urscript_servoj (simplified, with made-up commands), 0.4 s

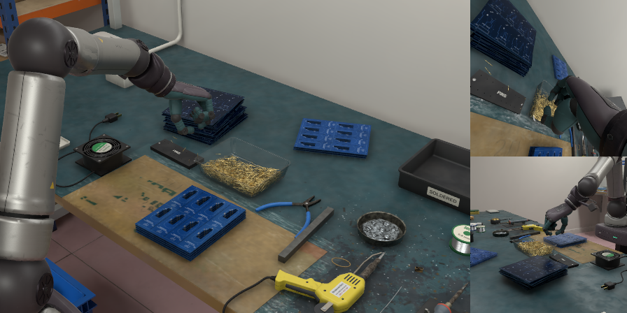R joints -29 34 0 81 -48 51 57, 626 175 90, -1 -33 -94, 99 -14 4, 4, tips 18 33 107, 18 61 108, 6 43 74, -10 40 66, -21 39 59. Torso joints 474. Base. Camera -263 -746 821, 63 57 -53, 67 -74 -1
servoj([-0.4991, 0.5861, -0.0076, 1.4081, -0.8383, 0.8926, 0.9893])
rq_move(243)
set_thumb([0.018, 0.033, 0.107])
set_index([0.018, 0.061, 0.108])
set_middle([0.006, 0.043, 0.074])
set_ring([-0.010, 0.040, 0.066])
set_little([-0.021, 0.039, 0.059])
set_torso([0.474])
set_base([0.000, 0.000, 0.0000])

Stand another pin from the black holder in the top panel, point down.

servoj([-0.5571, 0.7275, -0.0631, 1.3903, -0.9161, 0.8190, 1.1335])
rq_move(242)
set_middle([0.006, 0.043, 0.073])
set_little([-0.021, 0.040, 0.060])
